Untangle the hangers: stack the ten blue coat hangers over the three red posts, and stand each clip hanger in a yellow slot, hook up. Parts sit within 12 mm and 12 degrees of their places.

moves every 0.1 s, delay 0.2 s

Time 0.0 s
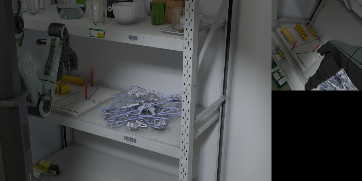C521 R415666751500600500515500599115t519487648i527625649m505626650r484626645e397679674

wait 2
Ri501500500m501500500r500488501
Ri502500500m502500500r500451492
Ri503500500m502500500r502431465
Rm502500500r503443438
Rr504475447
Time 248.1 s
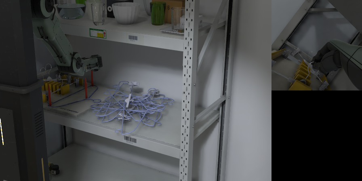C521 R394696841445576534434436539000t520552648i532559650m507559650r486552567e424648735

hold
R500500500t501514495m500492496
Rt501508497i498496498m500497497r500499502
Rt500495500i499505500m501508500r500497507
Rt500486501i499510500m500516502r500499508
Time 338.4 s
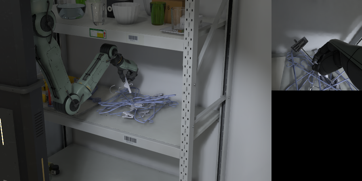C521 R489690793488592538590494543002t520546648i531567649m508568650r486552568e425685696

R495502502494497501500
R490504504490495503500
R484506507485492504500
R486506507484493503500
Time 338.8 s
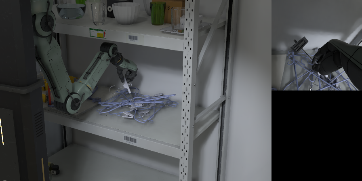C521 R486691793485594529588500547002t519546648i531566649m508568650r486552568e426684700

R497503505490499499500
R507501502497505494500
R516498499502510491500i498493497
R521498499505513489500
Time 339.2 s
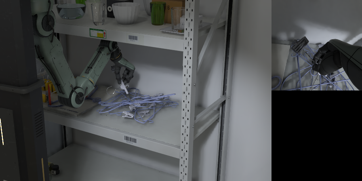C521 R484693795486598514587506548001t519547648i530566649m508569650r486552568e428681707

R523498499506514488500
R522499499506513487500
R522499500506513487500
R521499500506513487500
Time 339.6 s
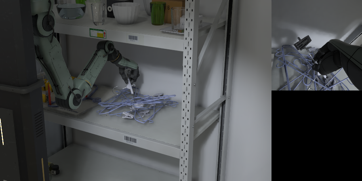C521 R495693795506597523595487530001t520547648i530567649m508568650r486552568e425683704

R520497500506512486500
R517493500506511483500
R512486501506509480500
R508483501505507479500
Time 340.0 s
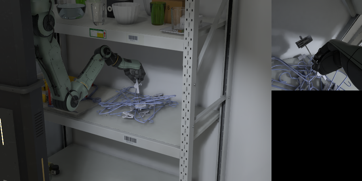C521 R505690795532591528593465510001t521547648i530567649m508567649r486552568e422684702

R507482501505506478500t499520492i499490497
R507481502504505479500
R506480502504504481500
R504480502503503486500
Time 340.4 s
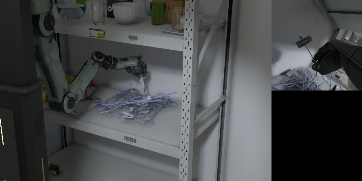C521 R510681795561574529577437498001t521547648i531567649m508567649r486552568e418685700

R502483501502502493500
R501488500
hold
R500499499
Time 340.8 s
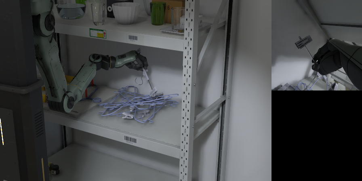C521 R511674796571564529568427493001t521547648i531567649m508567649r486552568e418685701

hold
R500500500t498521492
R501500498499500501500
R503501493497500502500
R507503482493502505500
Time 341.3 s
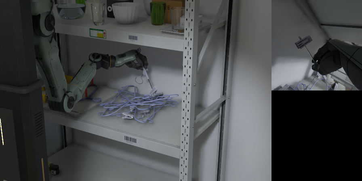C521 R511674796571564529569428493001t520547648i531567649m508567649r486552568e418685701

R513505467487504511500
R517508456483504516500t498519492i498493497m499491495
R519509451482505517500t498521492i498492497m499489495
R520510451482506517500
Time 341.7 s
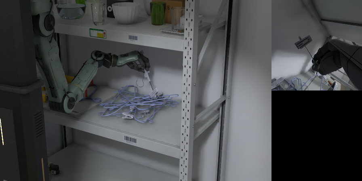C521 R515676784563576516577436501001t520547648i531566649m508567649r486552568e420685700

R521512451484507517500
R523514451488508517500
R524516451491510516500
R525516451492511516500
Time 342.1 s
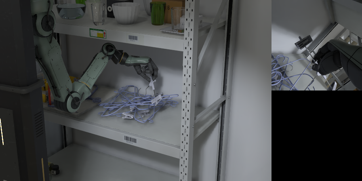C521 R524682761541591491591460506001t519547648i530566649m508568649r486552568e428684700

R525517451492511516500
R526518451493510516500
R526518452493510516500
R525520458494509517500
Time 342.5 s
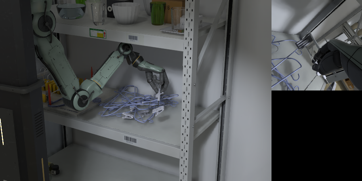C521 R533690738514596476599484494001t519547648i530566649m508568649r486552568e440680700

R524525472496504519500
R521528487499500519500
R516528500501497518500
R513527508502495517500
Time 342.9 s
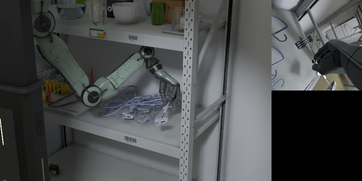C521 R543701722484594469598512485001t519547648i530566649m508568649r486552568e455673700

R512526510503495515500
R510527508504496513500
R507526506503497509500
R504522504502498503500
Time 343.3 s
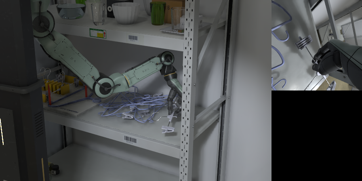C521 R548713725461587470592538492001t519547648i530566649m508568650r486552568e468663702

R501517503501499500500
R499511501
R500505501t497520492m499488494
R500502500t497515494i499495498m500490495r500500499
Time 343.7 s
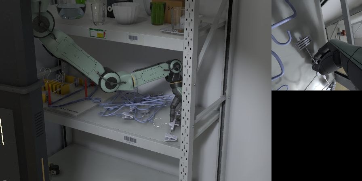C521 R549722726456585470589545495001t519547648i530566649m508568650r486552568e470661703

Rt497513495i500496498m500491496
Rt497513495
hold
Rt498508497i499498499m499495497
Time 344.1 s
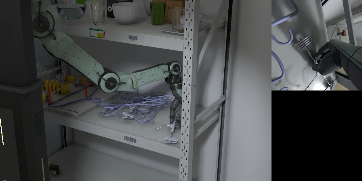C521 R549723726457585471590544495001t519547648i530566649m509568650r486552567e470661703

Rt500501500i499500500m500499500
Rt500499500m500501500
Ri500501500
Rm500501500
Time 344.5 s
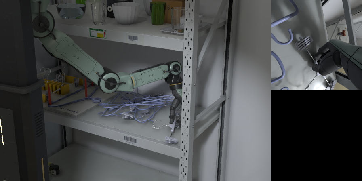C521 R549723726457585471590544495004t519545649i530567649m509569650r486552567e470661703

Rt500499500i500502500m500501500
Rt500496500i500504500m500504500
Rt500490500i501509501m500508500r500498505
Rt500489500i501511501m500509500r500498506
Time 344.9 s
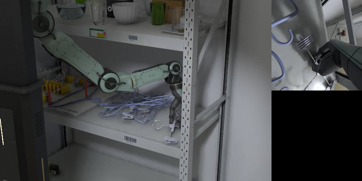C521 R549723726457585471590544495008t519543649i530569649m509571650r486552567e470661703

Ri500510501r500500508
Ri500507500m500502500r500499507
Ri500502500r500499506
Ri500501500
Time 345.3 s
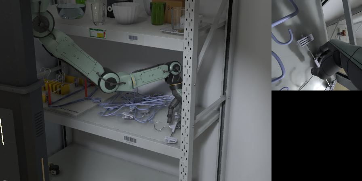C521 R549723726457585471590544495029t519533649i531581650m509580650r486550576e470661703

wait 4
Ri500501501
hold
hold
R500499500i500501500
R502494501
R505485503
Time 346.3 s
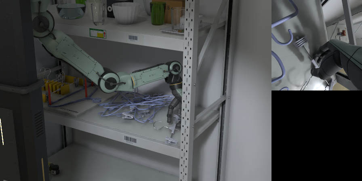C521 R549723726457585471590544495029t519532649i531582650m509580650r486549579e470661703

R509474506i500498500
R511466507500500499500i500497500
R512461505501500498500
R511463503501501498500
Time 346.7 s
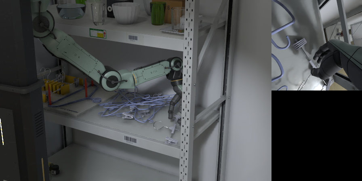C521 R552714728457586471590543495029t519532649i531581650m509580650r486549579e473657705

R508474501500501498500
R504486500
hold
hold
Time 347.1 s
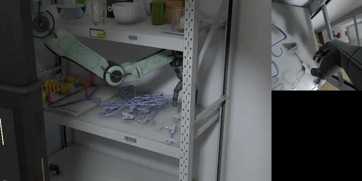C521 R556701729460587472591540495028t519532649i531579650m509580650r486549579e476653706

R500500500
hold
R499500500500501499500t501503500i500496500m500497500
R496501500501503498500t501505500i500494500m500495500
R492502499502506495500m500495500
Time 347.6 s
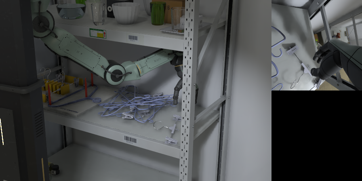C521 R557700729460587472591540495028t519532649i531579650m509580650r486549579e476653706

R486503497503511490500t500504500m500496500
R480505496504516487500t500504499i500497499m499498499
R477506496505519485500t500499500i500499500m500499500
R476507495505521484500t500501500i500499500m500499500
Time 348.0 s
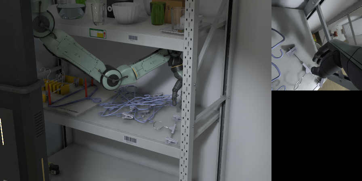C521 R552702728467592480594530484016t520538649i531574650m508574650r486549579e466664703

R476507495505520484500t500506498i500497499m500496499r500500499
R476507496505520484500t500501500i500501500m500501500r500499501
R475508497505521484500m500501501
R475508496505521484500m500502501r500500501
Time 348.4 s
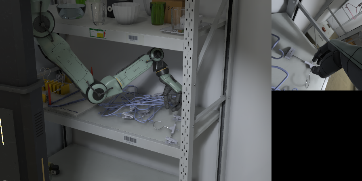C521 R543704727488599496590509457010t520542647i531571649m508571649r486549579e449677698

R476508497505520485500
R477508497505519485500
R476509497504520484500
R475509498505520484500
